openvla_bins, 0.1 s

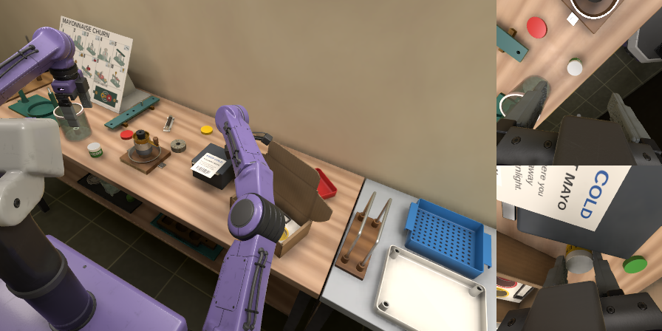R -5 20 953, 19 71 68, -4 -69 72, 40. L -518 -162 908, -6 73 68, 4 69 -73, 94. Base. Camera 721, 6 -72 -69

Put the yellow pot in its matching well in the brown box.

123 127 125 127 137 137 103 128 128 128 128 128 128 255 128 128 128
